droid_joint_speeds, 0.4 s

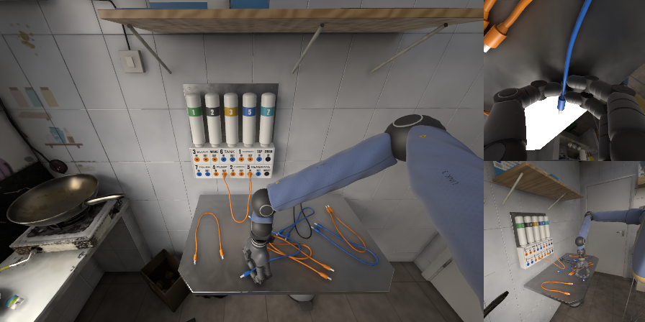R joints 98 17 -124 119 -54 -6 -33, 547 13 2, -6 7 -100, -76 -65 0, 5, tips 0 -15 158, 15 13 159, -15 12 160. Torso joints 710. Base. Head 7 31. Camera 146 8 769, 85 11 -51, 13 -99 0

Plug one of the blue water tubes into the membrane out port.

[0.00, 0.00, 0.00, 0.00, 0.00, 0.00, 0.00, 1.00, 0.000, 0.003, 0.000, 0.000, -0.012, 0.000, 0.000, 0.004, 0.002, 0.000, 0.000, 0.000, 0.000, 0.00, 0.00]
